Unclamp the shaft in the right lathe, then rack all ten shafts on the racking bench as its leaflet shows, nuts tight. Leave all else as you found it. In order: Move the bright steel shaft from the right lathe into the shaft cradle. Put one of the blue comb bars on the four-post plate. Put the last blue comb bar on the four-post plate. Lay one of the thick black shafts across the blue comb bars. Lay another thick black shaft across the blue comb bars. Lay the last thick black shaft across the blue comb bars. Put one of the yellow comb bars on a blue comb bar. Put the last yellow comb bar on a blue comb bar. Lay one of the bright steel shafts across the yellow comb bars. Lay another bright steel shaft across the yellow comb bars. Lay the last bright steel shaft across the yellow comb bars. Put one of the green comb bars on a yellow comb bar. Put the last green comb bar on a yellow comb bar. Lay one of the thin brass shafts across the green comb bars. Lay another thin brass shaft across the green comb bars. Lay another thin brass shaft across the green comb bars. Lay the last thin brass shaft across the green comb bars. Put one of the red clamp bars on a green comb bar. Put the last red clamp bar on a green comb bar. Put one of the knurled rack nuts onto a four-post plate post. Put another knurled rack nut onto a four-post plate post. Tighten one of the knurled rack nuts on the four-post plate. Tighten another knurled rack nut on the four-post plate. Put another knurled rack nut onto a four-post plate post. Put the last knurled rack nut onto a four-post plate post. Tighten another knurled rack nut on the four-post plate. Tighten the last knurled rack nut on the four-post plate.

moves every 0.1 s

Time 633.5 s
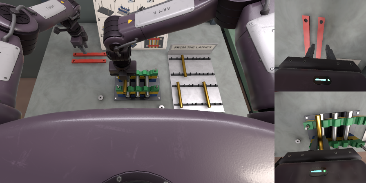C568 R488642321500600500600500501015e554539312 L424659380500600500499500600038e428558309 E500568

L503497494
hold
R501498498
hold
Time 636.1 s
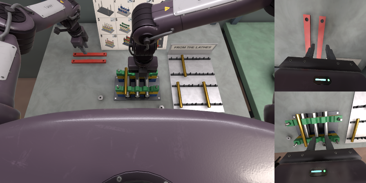C568 R510632319500600500600500501030e576531309 L424658379500600500499500600038e426557309 E500568

R551494494e547495483
R551497493e545497480
R552500493
R552507494
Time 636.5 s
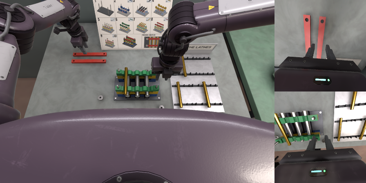C568 R533631316500600500600500501030e598529300 L424658379500600500499500600038e426557309 E500568

R551512494
R550517494
R548519494
R548519494e531522469
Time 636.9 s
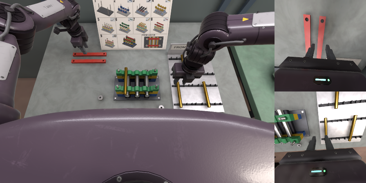C568 R555638314500600500600500501030e614534287 L424658379500600500499500600038e426557309 E500568

R548519495e532526464 L500499497
R549519494e526522464
R548519494e521518465
R548519494
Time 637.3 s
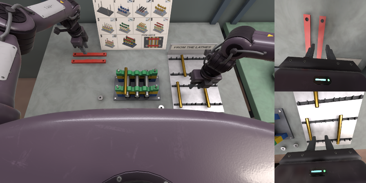C568 R576647312500600500600500501030e626544270 L424658379500600500499500600038e426557309 E500568

R547519495
R546520495
R540518495
R522509496
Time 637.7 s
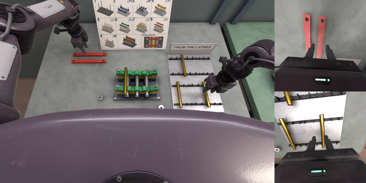C568 R596656311500600500600500501030e631547258 L424658380500600500499500600038e426557309 E500568

R506501498
hold
hold
hold
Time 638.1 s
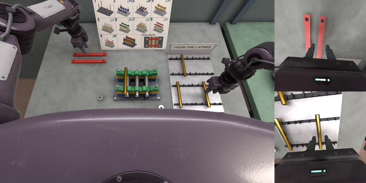C568 R598656310500600500600500501030e631548257 L424658380500600500499500600038e426557309 E500568

hold
R498499499
R497499499
hold
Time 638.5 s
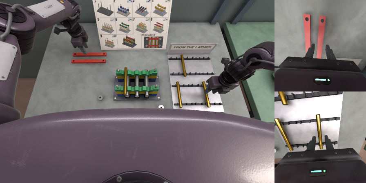C568 R597656310500600500600500501030e631548257 L424658380500600500499500600038e426557309 E500568

hold
hold
R499508499
R499516499
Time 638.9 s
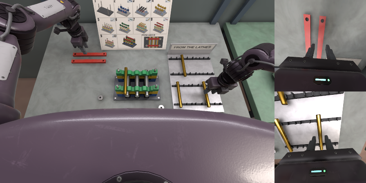C568 R597659310500600500600500501030e631548258 L424658380500600500499500600038e426557310 E500568

R499519499
R499519499
R500514499
R499508499e498507504
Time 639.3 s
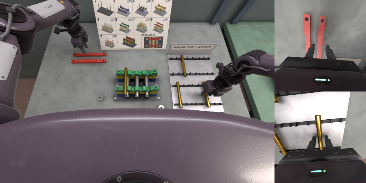C568 R597666310500600500600500501030e630550262 L424658379500600500499500600038e426557309 E500568

R499503499
hold
hold
hold
R499499499501500500470
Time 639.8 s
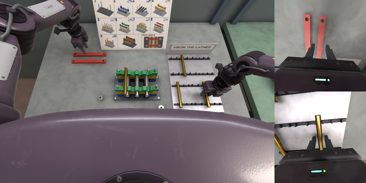C568 R597667311500600500600500501030e630551262 L424658380500600500499500600038e426557309 E500568

hold
R500499498500500500500
hold
hold
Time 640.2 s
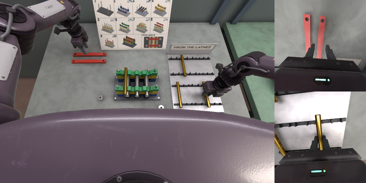C568 R597667310500600500600500501015e630551261 L424658380500600500499500600038e426557309 E500568

hold
R499498499
R499495499
R498486500
R495473500
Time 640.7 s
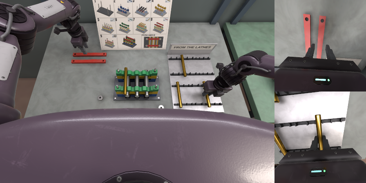C568 R597665310500600500600500501015e630551260 L424658379500600500499500600038e426557309 E500568

R484466501
R468468502
R457472504
R452474505
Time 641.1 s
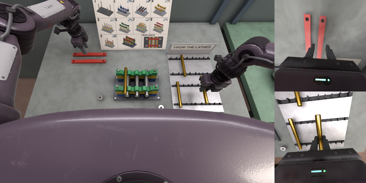C568 R585651312500600501600500501015e629549263 L424658380500600500499500600038e426557310 E500568

R452476504e486493536
R452476503e481491538
R453476503e477492539
R452476503e474491539
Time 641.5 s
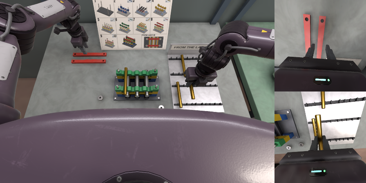C568 R564641314500600500600500501015e622545278 L424658379500600500499500600038e426557309 E500568

R452475504e470483539
R452475504e464475538
R452479504e461473535
R451483504e456474532
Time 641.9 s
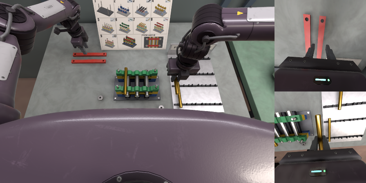C568 R543631316500600500600500501015e608536293 L424658379500600500499500600038e426557309 E500568

R451488505e455482529
R449494505e454493527
R448499504
R449502504
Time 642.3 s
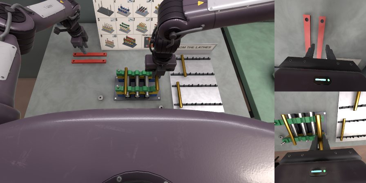C568 R521629318501600500600499501015e588531305 L424658379500600500499500600038e426557309 E500568

R450507504
R451513504
R461522503
R476530502
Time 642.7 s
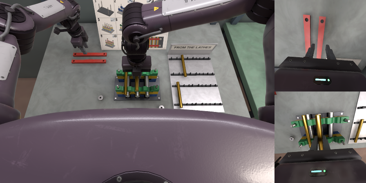C568 R501635320501600500600499501015e568537312 L424658379500600500499500600038e427557309 E500568

R489527501
R498513500
hold
hold
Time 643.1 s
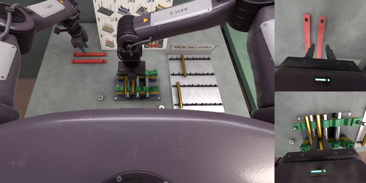C568 R497643321500600500600500501015e563542312 L424658379500600500499500600038e427557309 E500568

hold
hold
hold
R503499499
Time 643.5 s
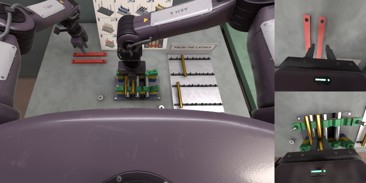C568 R497643321500600500600500501015e564542312 L424658379500600500499500600038e427557309 E500568

hold
hold
hold
Re498497500
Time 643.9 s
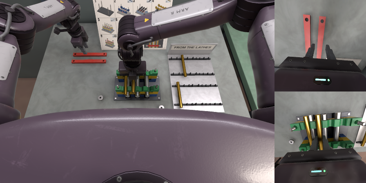C568 R498643321500600500600500501015e564542312 L424658379500600500499500600038e427557309 E500568

hold
hold
R501504498
R502509499
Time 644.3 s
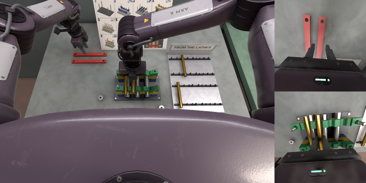C568 R498644321500600500600500501015e563541312 L424658379500600500499500600038e427557309 E500568

R502510499
R501507499
hold
hold
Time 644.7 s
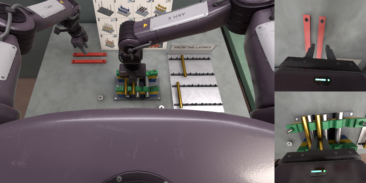C568 R498647321500600500600500501015e563543312 L424658379500600500499500600038e427557309 E500568

R501499499
hold
R501500499500500500515
hold
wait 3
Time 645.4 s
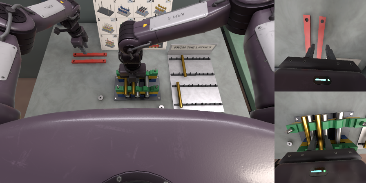C568 R498648321500600500600500501030e563544313 L424658379500600500499500600038e427557309 E500568

hold
R502496499
R505482500
R510468503
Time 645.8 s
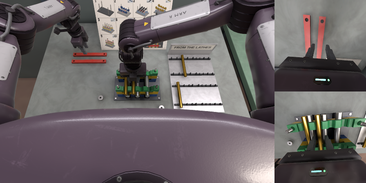C568 R499644321500600500600500501030e564542312 L424658379500600500499500600038e427557309 E500568

R523468509
R537475515
R544483519
R546488520e534487489
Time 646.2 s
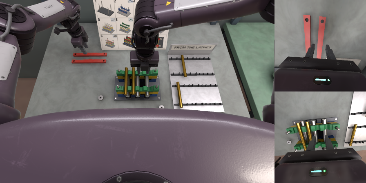C568 R512633328500600500600500501030e578535310 L424658379500600500499500600038e427557309 E500568

R546493520
R545497520
R545503520
R545507520
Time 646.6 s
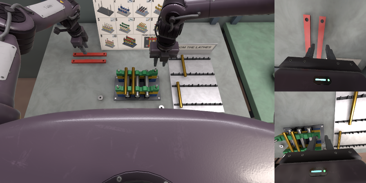C568 R532632337500600500600500501030e591532304 L424658379500600500499500600038e426557309 E500568

R544515519
R542521517
R540525517
R539525518e506510498
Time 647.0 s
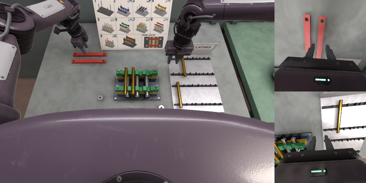C568 R550641346500600500600500501030e598536301 L424658379500600500499500600038e426557309 E500568

R539525518
R539524517
R538525516e504522500
R535523515
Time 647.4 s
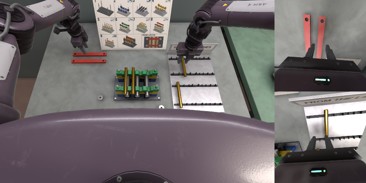C568 R567652354500600500600500501030e601542300 L424658379500600500499500600038e426557309 E500568

R522514508
R507504502
hold
hold
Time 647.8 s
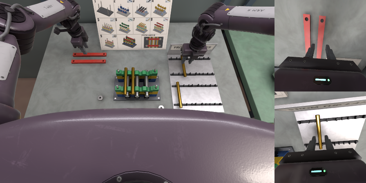C568 R573656356500600500600500501030e601545299 L424658379500600500499500600038e426557309 E500568

hold
hold
R499499499
hold
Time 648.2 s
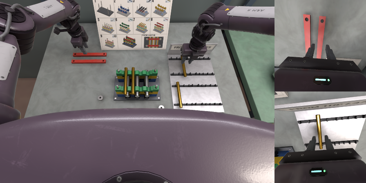C568 R572656356500600500600500501030e601545300 L424658379500600500499500600038e426557309 E500568

R499499499
hold
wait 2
R499508498
R499516498
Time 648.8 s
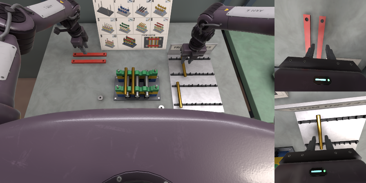C568 R572658356500600500600500501030e601546300 L424658379500600500499500600038e426557309 E500568

R500520499
R500518499
R500514499
R500508499
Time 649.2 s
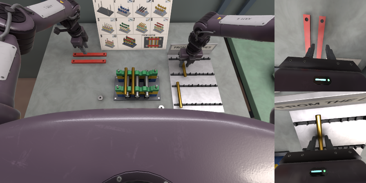C568 R572666356500600500600500501030e598551301 L424658379500600500499500600038e426557309 E500568

R500503498
hold
hold
R500499499
R500499499500500500470
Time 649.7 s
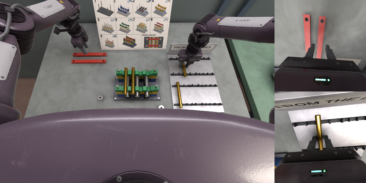C568 R572667356500600500600500501030e598552301 L424658379500600500499500600038e426557309 E500568

hold
hold
hold
hold
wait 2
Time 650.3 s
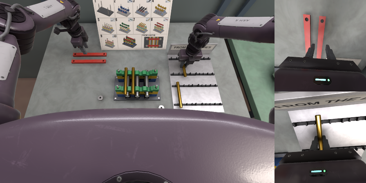C568 R572667356500600500600500501015e598552301 L424658379500600500499500600038e426557309 E500568

R500496499
R500491499
R500479499
R500468498
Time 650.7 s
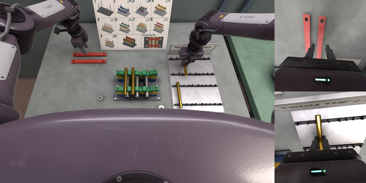C568 R572661356500600500600500501015e599549300 L424658379500600500499500600038e426557309 E500568

R500460499
R498457498
R491458495
R484463490
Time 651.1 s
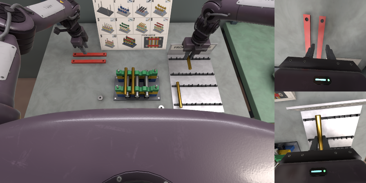C568 R570643355500600500600500501015e604540297 L424658379500600500499500600038e426557309 E500568

R471472483e496486501
R461481478e491490505
R456485475e489494507
R455486475e488496508
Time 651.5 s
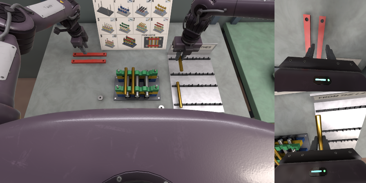C568 R553635346500600500600500501015e602535298 L424658379500600500499500600038e426557309 E500568

R455487475e485498510
R456488475e480496512
R456491475
R455493475
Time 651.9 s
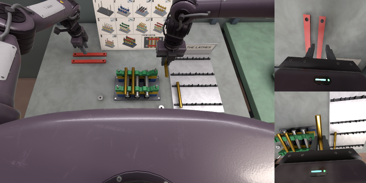C568 R534631336500600500600500501015e595534302 L424658379500600500499500600038e426557309 E500568

R455496475
R456499475
R457506476
R460514477
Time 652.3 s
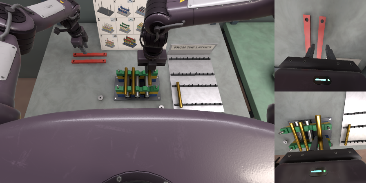C568 R514633325500600500600500501015e583536308 L424658379500600500499500600038e426557309 E500568

R470524482e470515510
R481529488e477515507
R491519494e489512504
Re497505501
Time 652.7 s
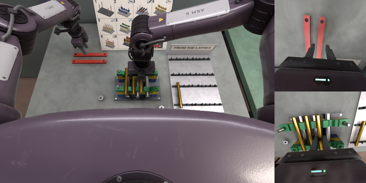C568 R507644321500600500600500501015e573543311 L424659379500600500499500600038e427558309 E500568

hold
hold
hold
hold
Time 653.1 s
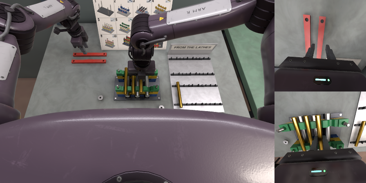C568 R507642321500600500600500501015e573542311 L424658379500600500499500600038e426557309 E500568

R502499499
hold
hold
hold
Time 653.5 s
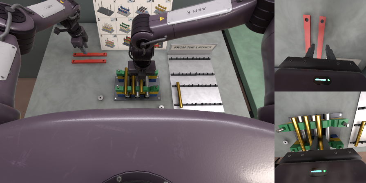C568 R507643321500600500600500501015e573542311 L424658379500600500499500600038e426557309 E500568

R501504499
R501510499
R501510499
R501507499
